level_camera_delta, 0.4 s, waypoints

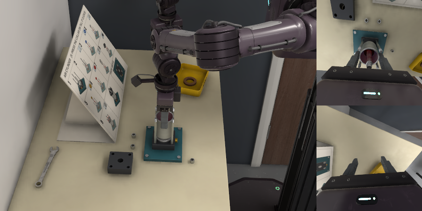R 47 1061 1589, 0 100 0, 92 0 38, 70. L 37 1025 1146, 0 100 0, 4 0 100, 57. Base. Camera 1995, 1 65 76, 100 -2 0

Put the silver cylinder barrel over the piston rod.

R500500500 L499519500500500500490 B500500500
